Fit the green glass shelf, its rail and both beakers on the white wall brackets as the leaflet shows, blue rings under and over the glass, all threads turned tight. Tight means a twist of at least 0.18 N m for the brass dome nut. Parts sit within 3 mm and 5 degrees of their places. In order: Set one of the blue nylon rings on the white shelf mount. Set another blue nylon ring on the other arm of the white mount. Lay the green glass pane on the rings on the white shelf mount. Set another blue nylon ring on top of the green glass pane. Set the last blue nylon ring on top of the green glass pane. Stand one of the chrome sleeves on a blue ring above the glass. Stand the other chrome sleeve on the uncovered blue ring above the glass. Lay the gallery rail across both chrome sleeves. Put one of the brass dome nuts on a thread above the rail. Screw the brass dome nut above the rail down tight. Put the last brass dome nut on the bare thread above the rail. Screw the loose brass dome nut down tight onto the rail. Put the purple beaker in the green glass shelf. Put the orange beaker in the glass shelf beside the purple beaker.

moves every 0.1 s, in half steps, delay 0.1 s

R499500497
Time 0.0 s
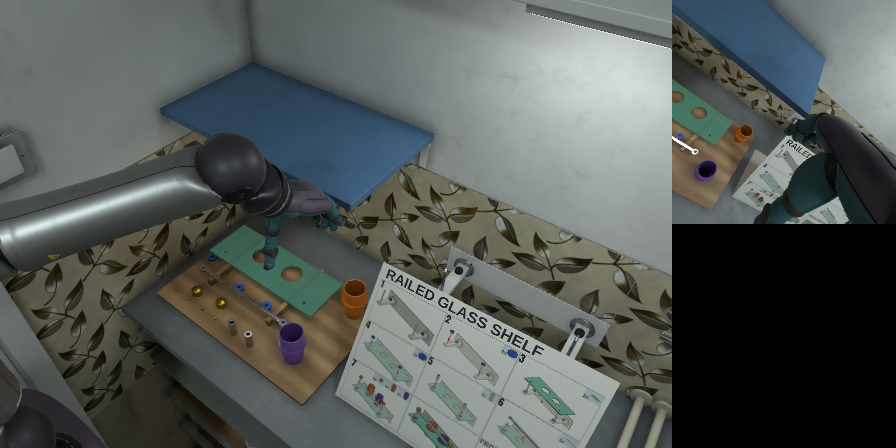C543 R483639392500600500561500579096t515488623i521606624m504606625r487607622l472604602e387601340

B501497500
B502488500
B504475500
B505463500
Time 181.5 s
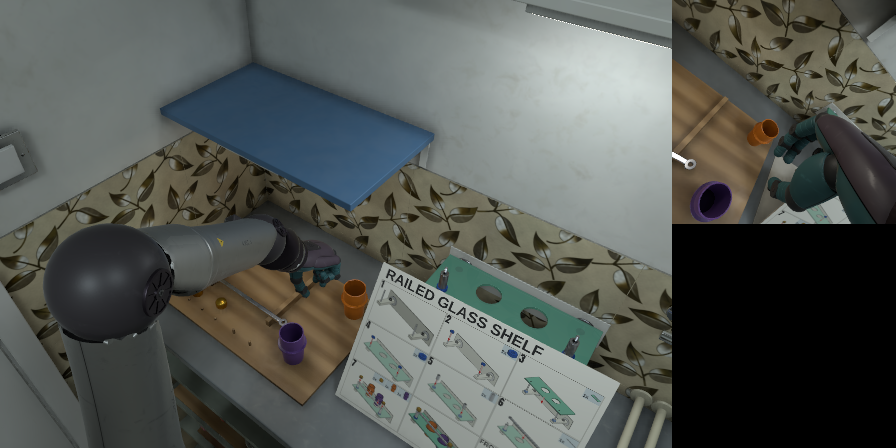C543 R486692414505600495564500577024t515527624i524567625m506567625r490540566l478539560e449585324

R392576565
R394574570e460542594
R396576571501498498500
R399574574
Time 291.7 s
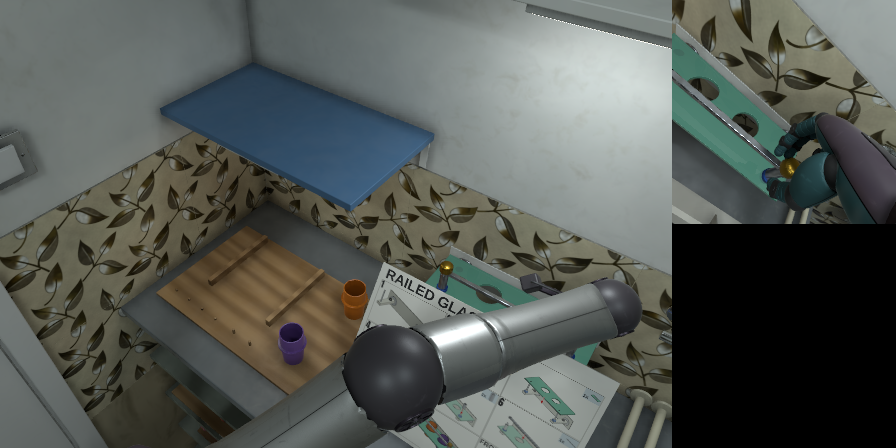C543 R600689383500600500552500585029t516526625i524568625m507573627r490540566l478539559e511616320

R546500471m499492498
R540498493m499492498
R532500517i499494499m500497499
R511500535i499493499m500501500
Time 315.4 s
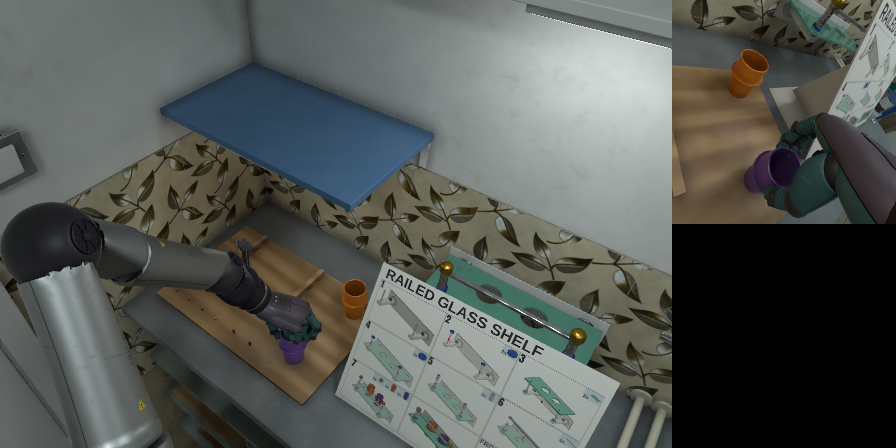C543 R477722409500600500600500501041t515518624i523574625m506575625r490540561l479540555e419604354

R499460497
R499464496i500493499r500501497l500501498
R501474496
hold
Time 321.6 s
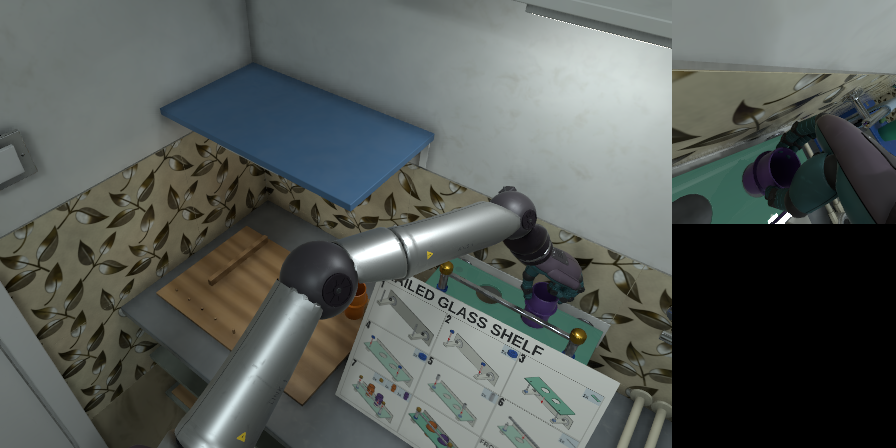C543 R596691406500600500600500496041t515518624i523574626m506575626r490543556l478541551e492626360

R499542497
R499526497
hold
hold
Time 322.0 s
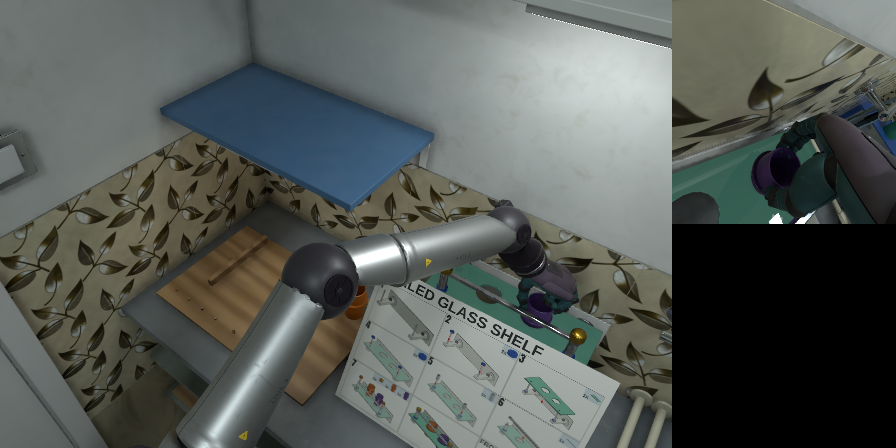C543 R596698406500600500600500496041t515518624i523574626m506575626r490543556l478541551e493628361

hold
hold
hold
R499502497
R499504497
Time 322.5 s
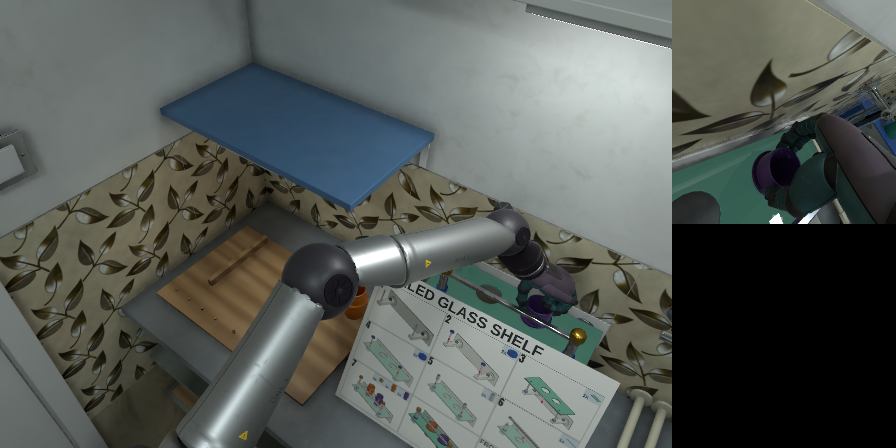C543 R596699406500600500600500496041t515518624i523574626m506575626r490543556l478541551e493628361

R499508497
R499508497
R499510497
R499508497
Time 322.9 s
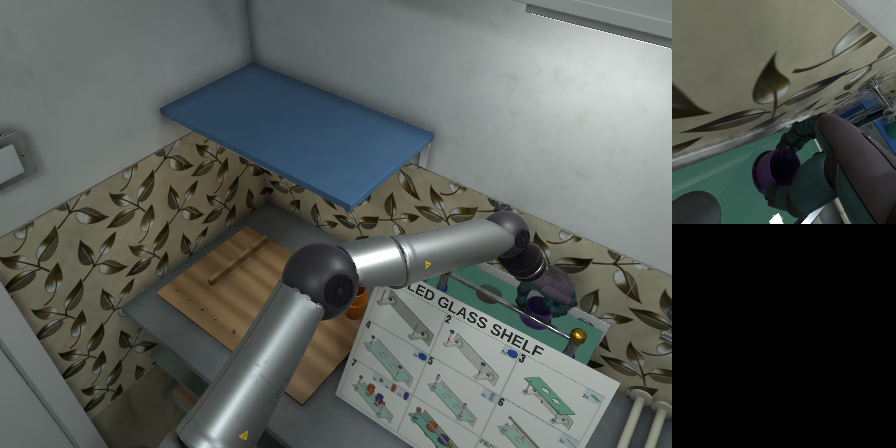C543 R596700406500600500600500496041t515518624i523574626m506575626r490543556l478541551e493629362

R499508497
R499498497
hold
hold
hold
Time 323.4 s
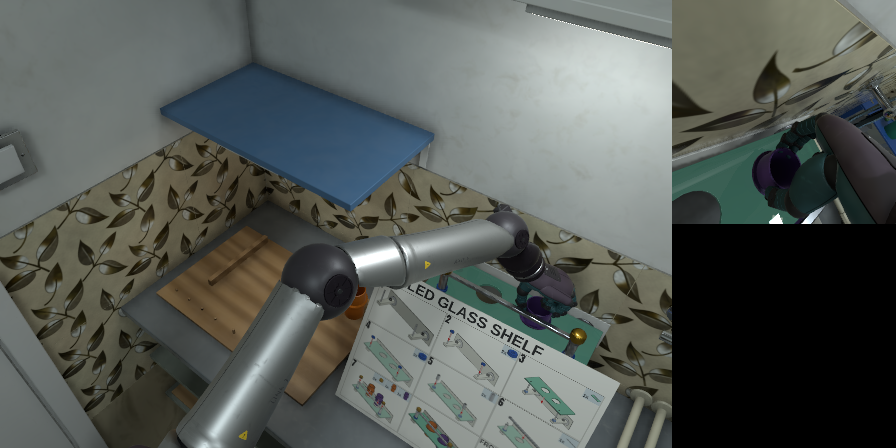C543 R596700406501600500600499496041t515518624i523574626m506575625r490543556l478541551e493629362

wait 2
Rt500507499i500496499m500496499
Rt500499500i500499500m500499500
Rt500498500i500502500m500502500
Rt500497500i500505500m500505500
Rt500494500i500510500m500509500r500499502l500499501
Ri500507500m500507500r500499504l501497503
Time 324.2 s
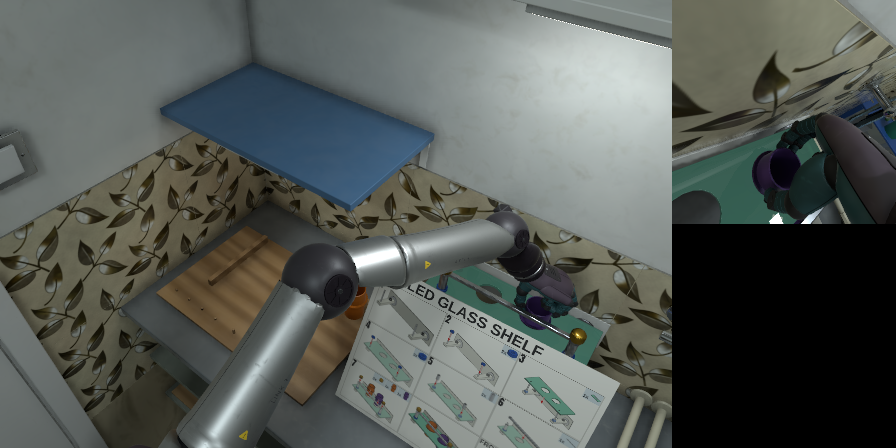C543 R596700406500600500600500496048t514515624i523577625m506578626r490543556l478541551e493629362

Rt500497500m500503500l501498505
Rr500499506
Rr500499505l500500502
Rr500499505l500500502
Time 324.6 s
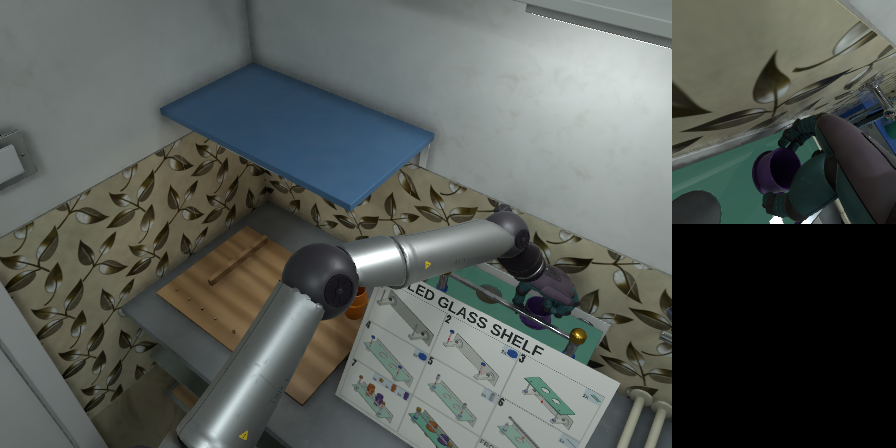C543 R596700406500600500600500496057t514510624i523583626m506583626r490541562l479539556e493629362

Rr500500502
Rr500500502l500500502
Rt501500500r500500501
Rl501500502
hold
R501492498t500497500i500503500m500503500
R499478497
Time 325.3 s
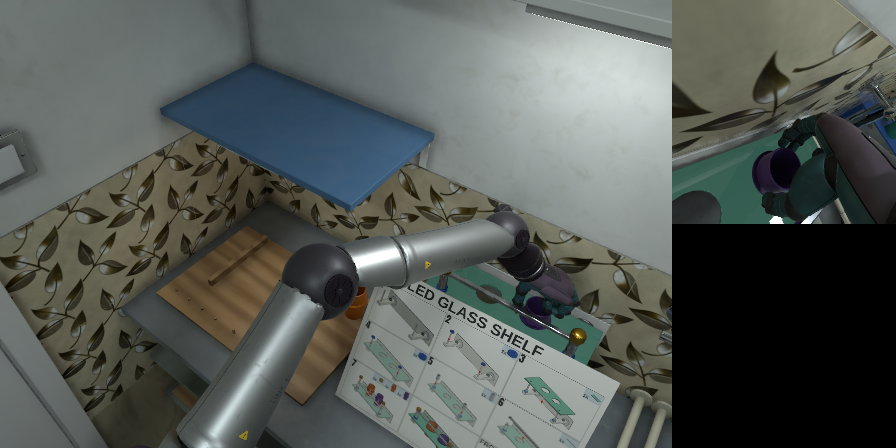C543 R596700406500600500600500496058t515510624i523583626m506583626r490540566l479539559e493629362

R499456497
R497432497
R481410494502498501500
R453396490502496501500
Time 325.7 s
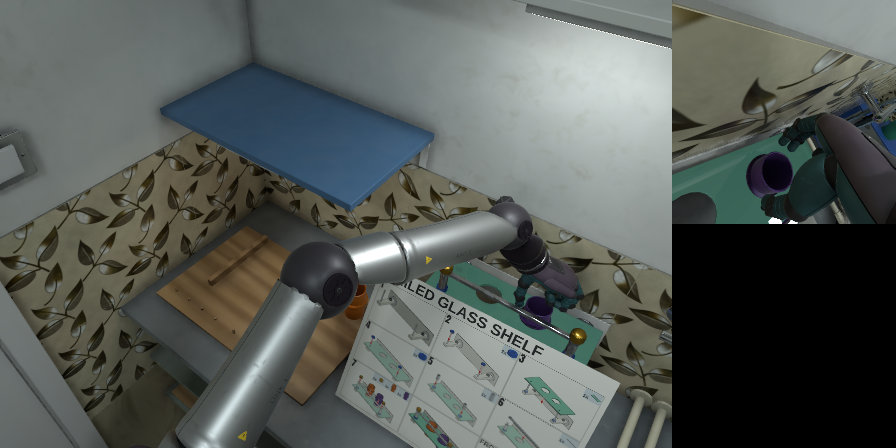C543 R596694406500600500600500496063t515508624i523586626m506586626r490540566l479539559e492627361

R420392486500492500500
R396396482500490500500
R380408481500488500500
R370420479500486500500
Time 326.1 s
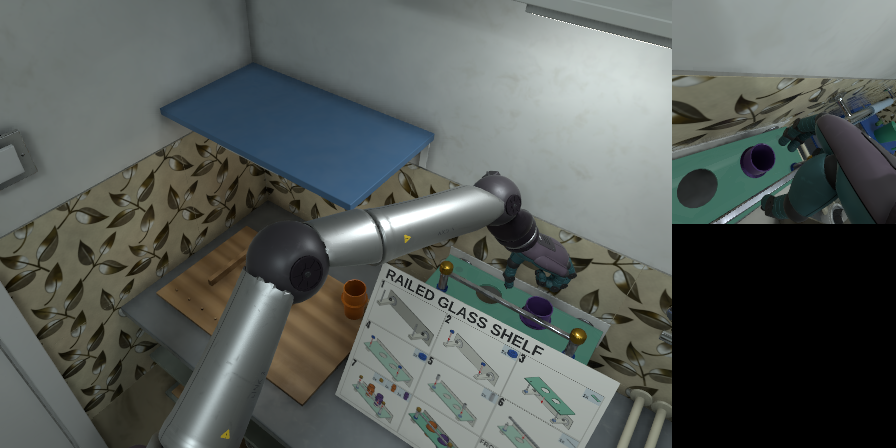C543 R585678404501600500600499500063t515508624i523586626m506586626r490540566l479539559e483615357

R363432479499486502500
R357442479499486502500
R353456480499486502500
R350468481499484502500
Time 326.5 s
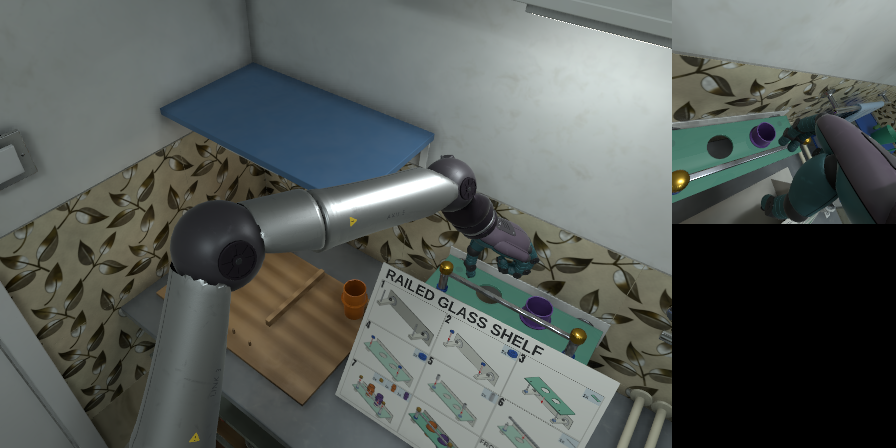C543 R564667402501600501600499507063t515508624i523586626m506586626r490540566l479539559e466600349

R348482483499484502500
R347494484497484501500
R348508489497484501500
R348522493500484500500
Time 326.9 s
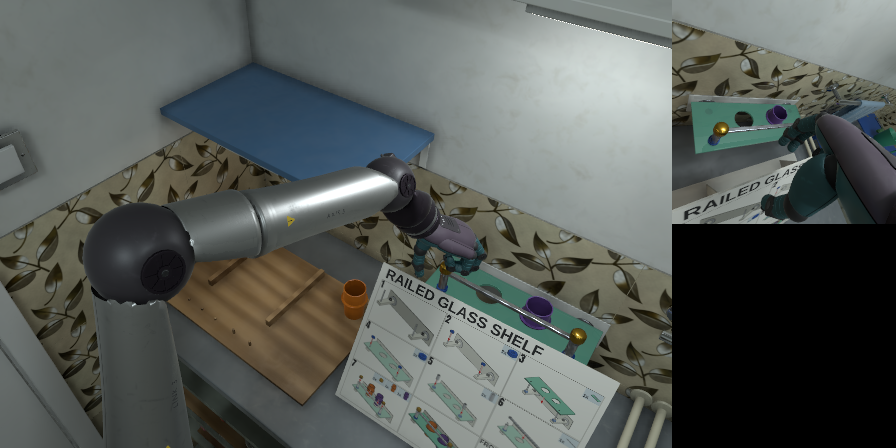C543 R541664400501600500599499516063t515508624i523586626m506586626r490540566l479539559e451590337

R351536498500482500500
R356550502499482502500
R363564511499482502500
R372578518499482502500
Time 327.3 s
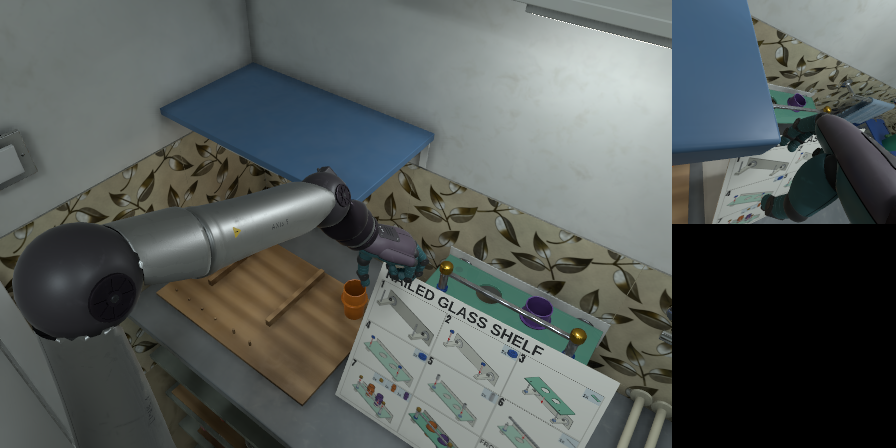C543 R518670400501600500597499525063t515508624i523586626m506586626r490540566l479539559e443586325

R383592528500482500500
R399602538500482500500
R420612551500482500500
R442616567499482502500
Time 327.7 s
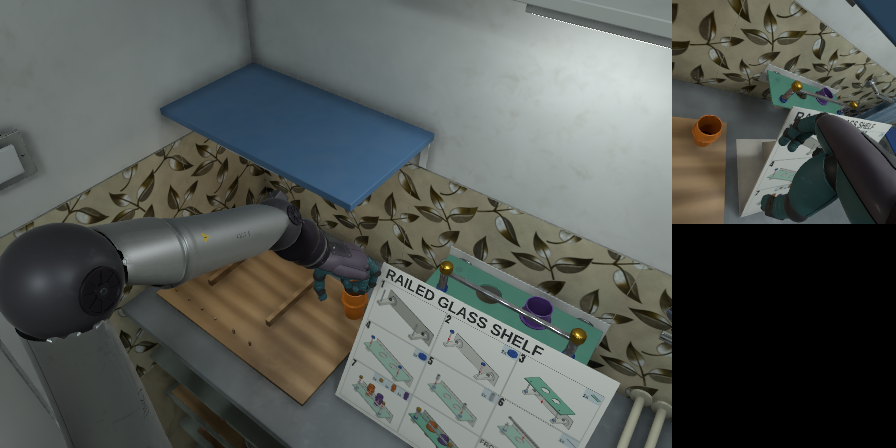C543 R501684405501600500594499534063t515508624i523586626m506586626r490540566l479539559e439586325

R471616581499482502500
R500608595501482503500
R529594601502484501500
R557576608502486501500
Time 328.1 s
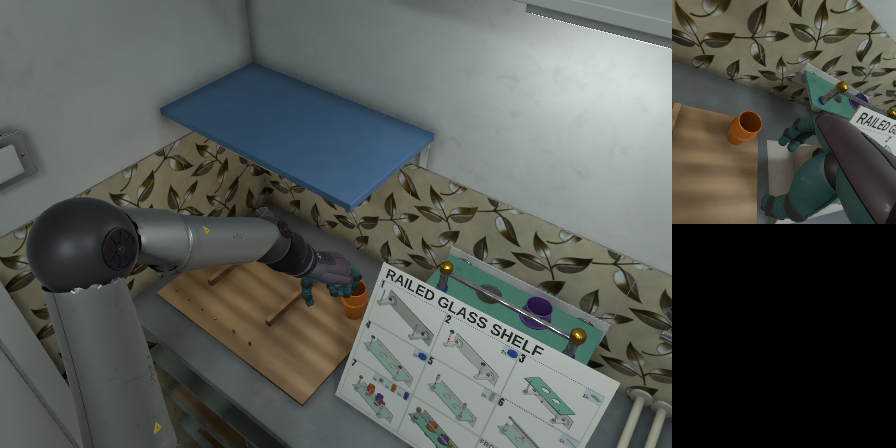C543 R496701418500600499591500542063t515508624i523586626m506586626r490540566l479539559e436593342

R571558604502488501500
R577540591
R564530568502494501500
R544526540
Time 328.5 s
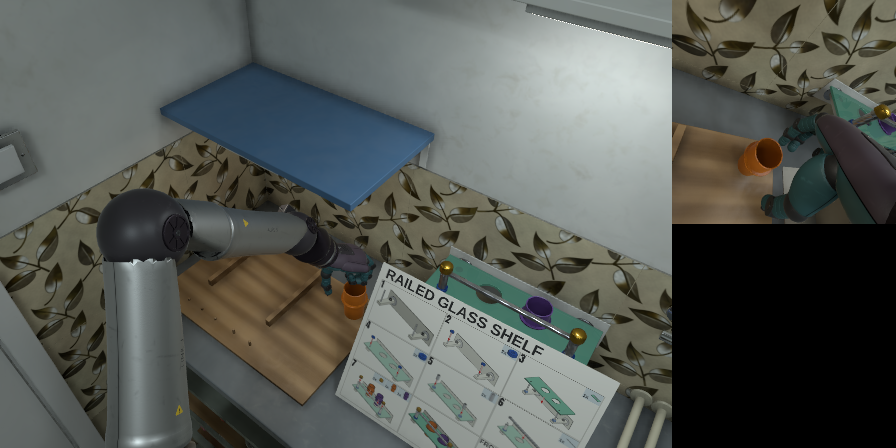C543 R506711433500600499588500548063t515508624i523586626m506586626r490540566l479539559e444603358

R521520518
R509512505
hold
hold
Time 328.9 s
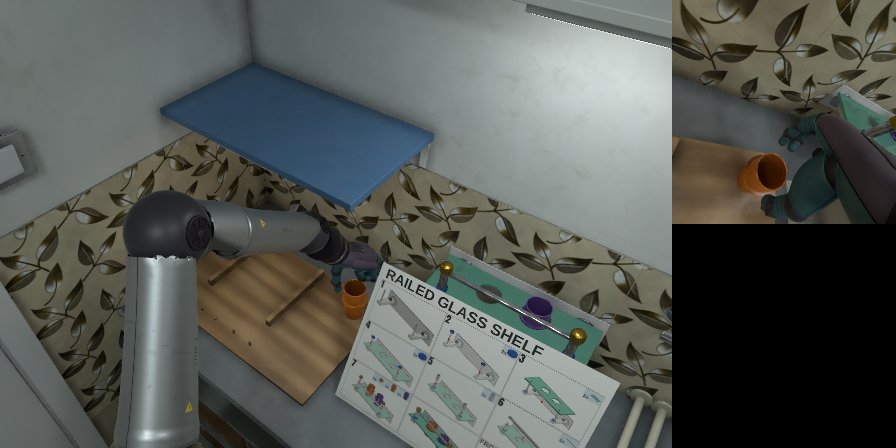C543 R510714437500600500587500549063t515508624i523586626m506586626r490540566l479539559e448607363

hold
hold
hold
R501498496
R503498497
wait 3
R501510498
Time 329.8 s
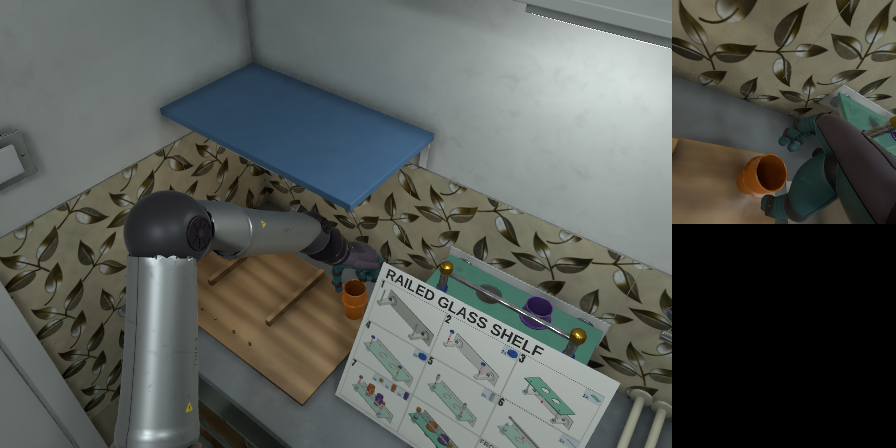C543 R510714437500600500587500549063t515508624i523586626m506586626r490540566l479539559e449608363

R501520498
R501536498
R501542498
R501540498
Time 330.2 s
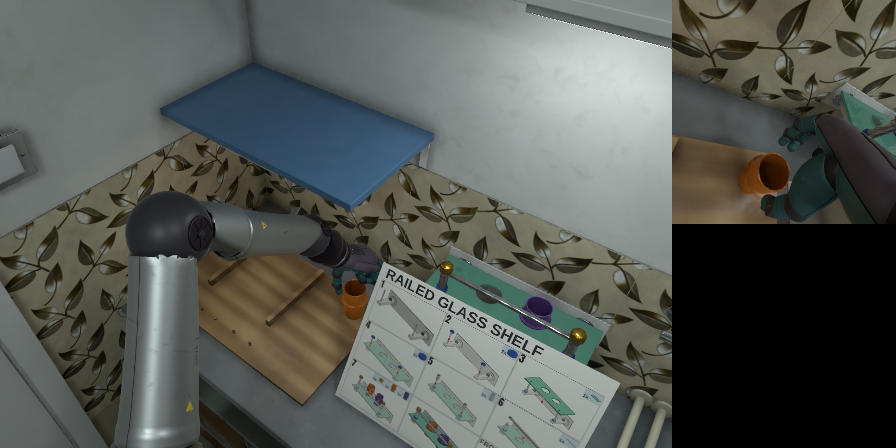C543 R510717437500600500587500549063t515508624i523586626m506586626r490540566l479539559e448609364

R501530496
hold
R499508496
hold
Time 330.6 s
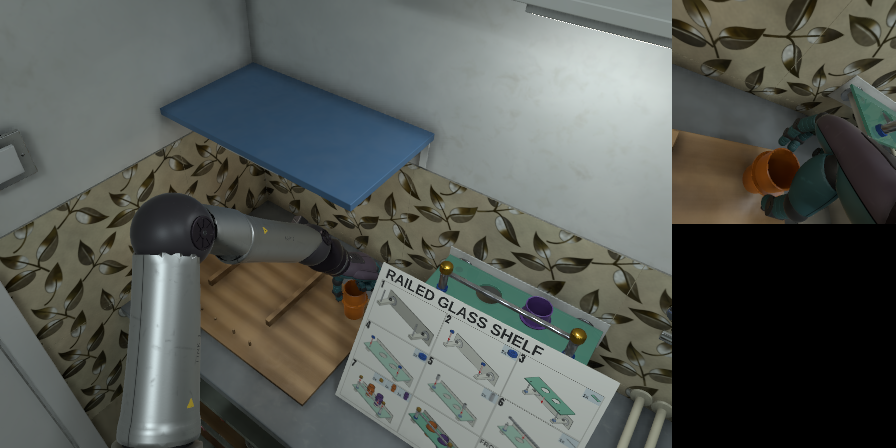C543 R510722437500600500587500549063t515508624i523586626m506586626r490540566l479539559e448612367

hold
hold
R501498498t500506500i500496500m500495500
hold
Ri500496500m500495500
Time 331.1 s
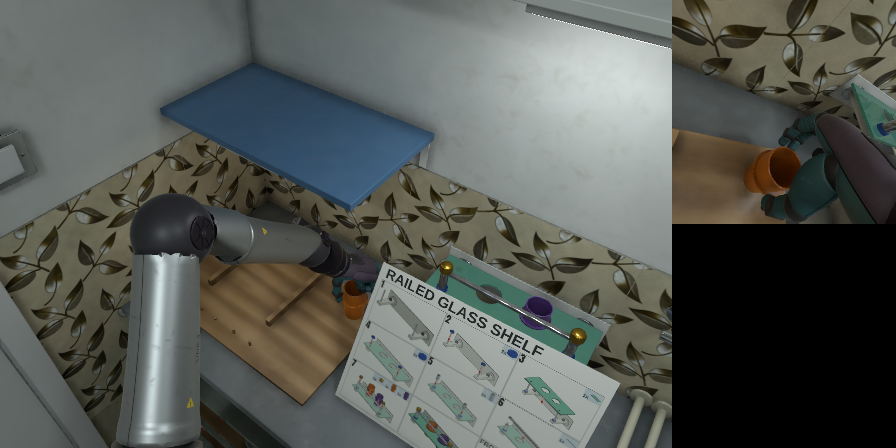C543 R510723437500600500587500549061t515509624i523585626m506585626r490540566l479539559e448612367

Rt500504500i500495500m500495500
Rt500504500i500495500m500495500
Rt500504500i500495500m500494500
Rt500504500i500495500m500494500
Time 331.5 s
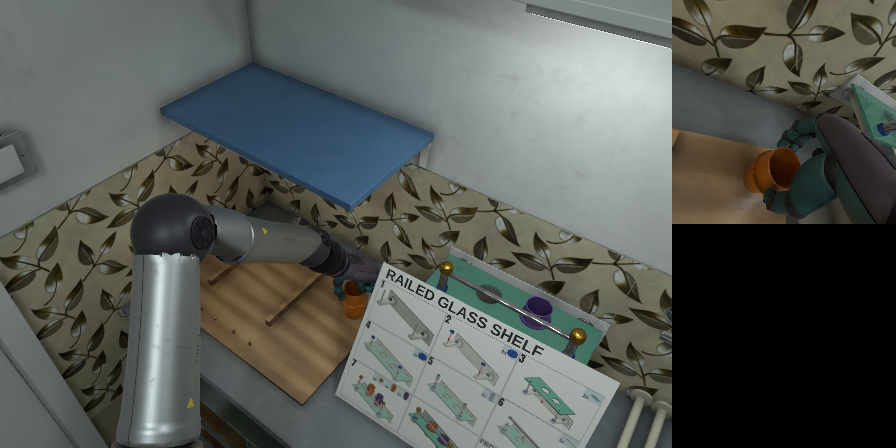C543 R510723437500600500587500549048t515515624i523579626m506578626r490540566l479539559e448612367

Rt500499500i500495500m500499500
Ri500495500
Rt500503500i500499500m500497499
Rt501510499i500498499m500494498r500500498l500500499
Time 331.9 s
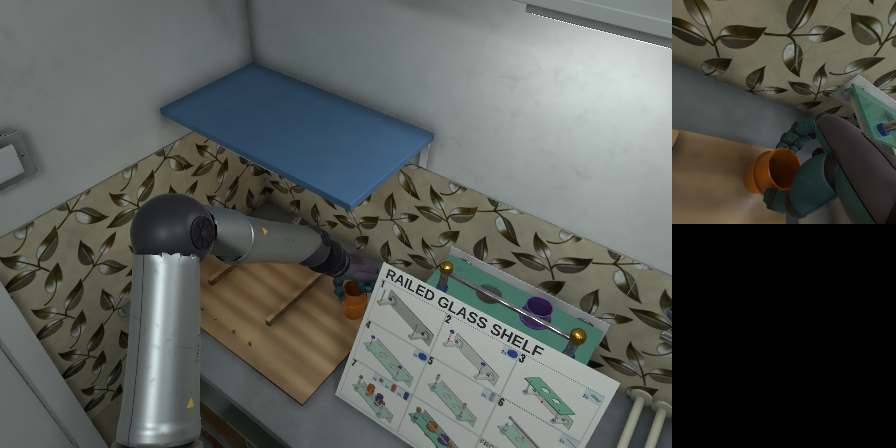C543 R510723437500600500587500549045t515514624i523574626m506575626r490540566l479539559e448612367

Rt501516498i500496499m500492498r500500497l500500497
Rt501516498i500494499
R501494498i499493499m500492498r500500497l501501497
R501486498m500491498r500500497
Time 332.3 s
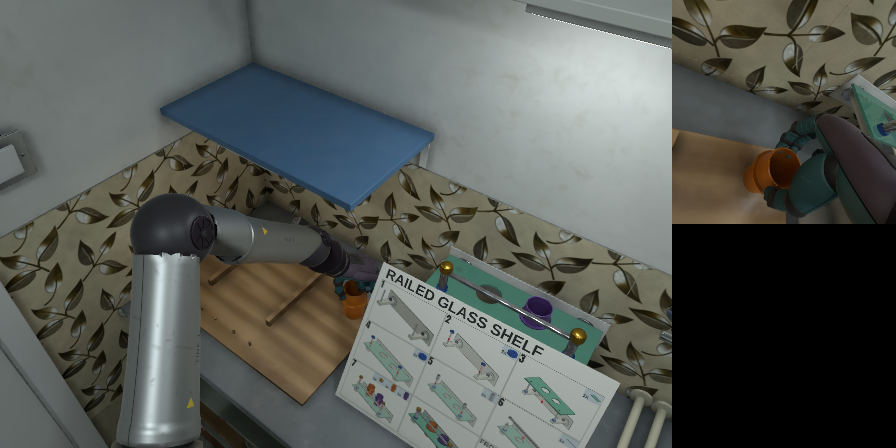C543 R510723437500600500587500549042t515517624i524574625m506574625r490540564l479539557e448612367

R501474498r500500497l501501498
R499462496t501515497r500500497l500500498
R499460496
R499464496r500501497l500500498
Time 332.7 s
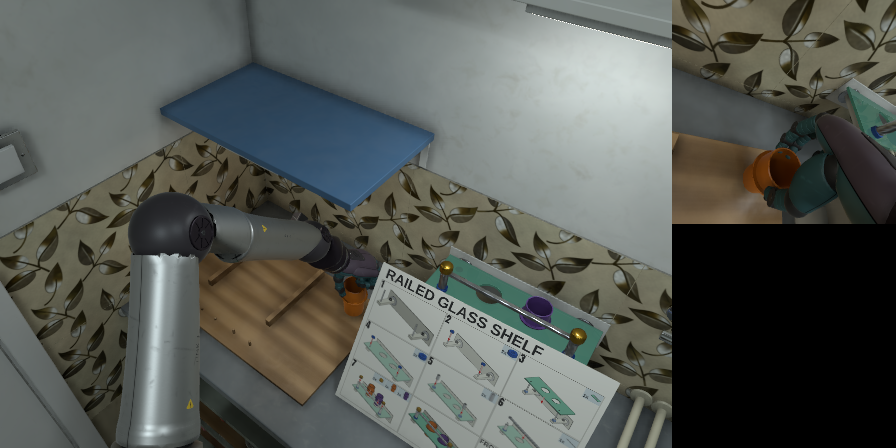C543 R510719437500600500587500549041t515517624i523573625m506574625r490540560l479540554e448611366

R501474496
R501484498
Rr500501498l500501499
hold
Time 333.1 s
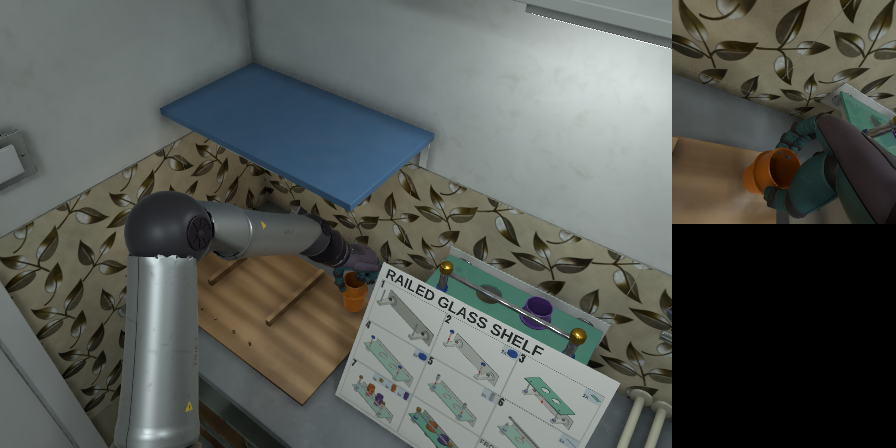C543 R510715437500600500587500549041t516517624i523573625m506574625r490541558l479540552e448608364

hold
R490490492r499501499l500501499
R480480485500502500500
R467466468500506500500
R456450449500510500500
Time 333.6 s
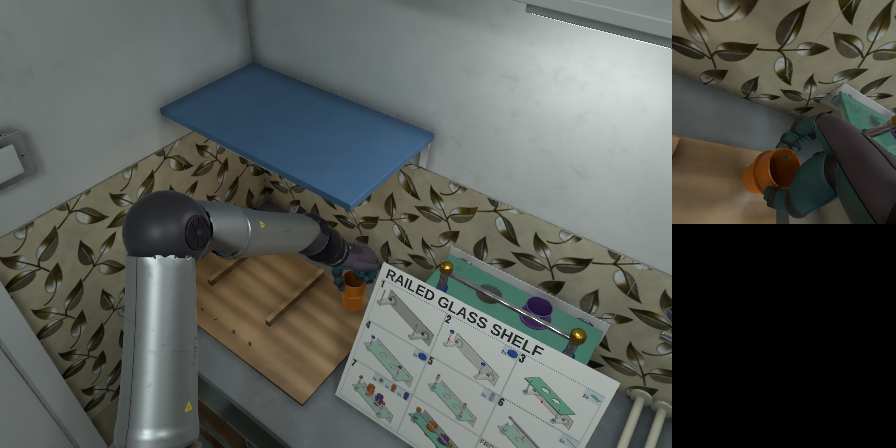C543 R509714437500600500587500549041t516517624i523573625m506574625r490542556l478542551e447607363

R451432427500514500500
R453416408500516500500
R461404396500518500500
R471396391500520500500
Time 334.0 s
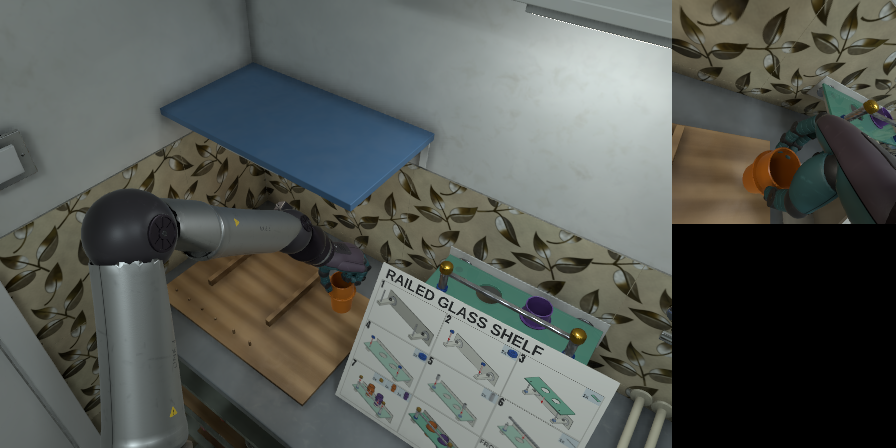C543 R502705428500600500590500543041t516517624i523573625m506574625r490542556l478542551e440600354

R488390392500520500500
R502384395498520499500
R519378405497520501500
R535374415497518501500
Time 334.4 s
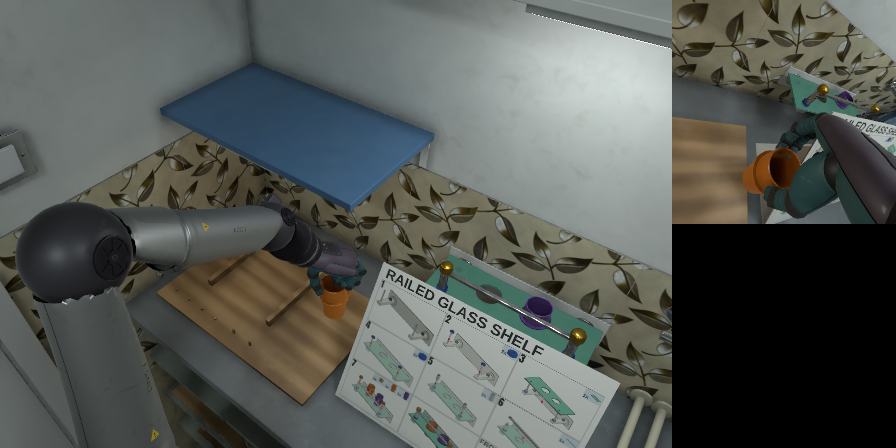C543 R499689412501600501594499534041t516517624i523573625m506574625r490542556l478542551e436589335

R556372432497518501500
R575374447500518500500
R593382468500518500500
R608392486500516500500
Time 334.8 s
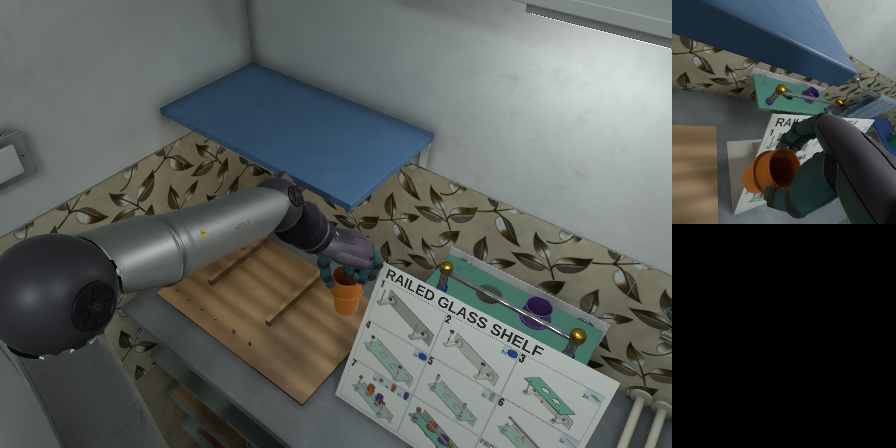C543 R506670401500600500597500524041t516517624i523573625m506574625r490542556l478542551e440584320

R621408505498516499500
R630426521498514499500
R638448536500514500500
R643468544500512500500
